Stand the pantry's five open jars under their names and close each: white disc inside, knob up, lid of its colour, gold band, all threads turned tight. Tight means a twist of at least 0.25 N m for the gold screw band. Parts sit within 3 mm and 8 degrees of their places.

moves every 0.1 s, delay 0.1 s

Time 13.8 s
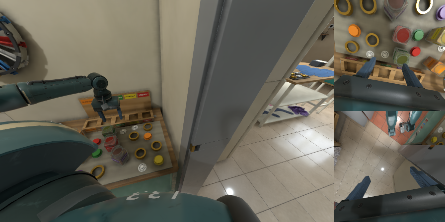C540 R588527273500600500412500548110e609488203 L423607358500600500403500476073e382538298 E529540

L474520497500501500500
L488511499
L497503500
L500500500
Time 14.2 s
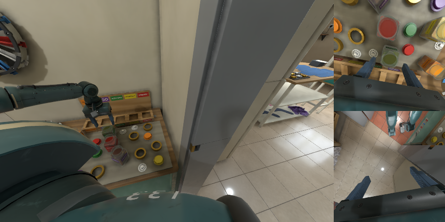C540 R588527273500600500412500548110e609488203 L413614357500600500403500476073e380536293 E529540

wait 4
L500507500
L499515501
L499518500
L500518500
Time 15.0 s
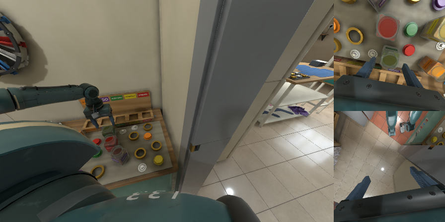C540 R588527273500600500412500548110e609488203 L413617357500600500403500476073e380536294 E529540

L500518500
L500518500
L500517500
L500514500
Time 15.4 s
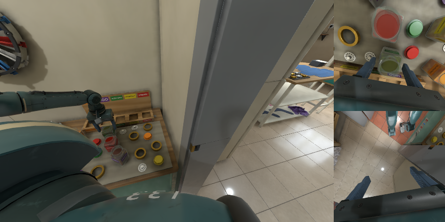C540 R588527273500600500412500548110e609488203 L413624357500600500403500476073e381538297 E529540

L500508500
L500502500
hold
hold
L500500500499500500460
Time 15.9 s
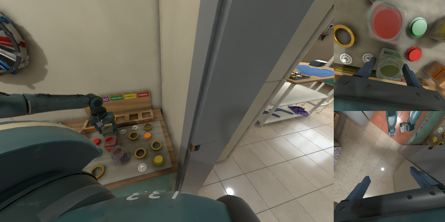C540 R588527273500600500412500548110e609488203 L413629357500600500403500476073e382539298 E529540

L500500500499500500460
L501500500500500500460
L500500500501500500460
L500500500500500500490
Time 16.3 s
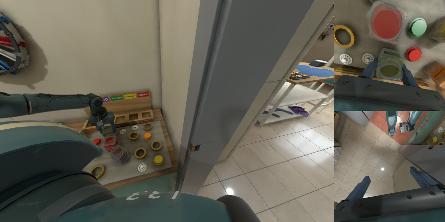C540 R588527273500600500412500548110e609488203 L413629357500600499403500476058e382539298 E529540

L500500500500500500490
L500498501500500500490
L501489503
L502479508
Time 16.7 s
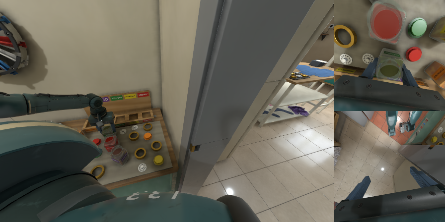C540 R588527273500600500412500548110e609488203 L413629357500600499403500476058e382539298 E529540

L502478514
L504481523
L506487533
L507492542
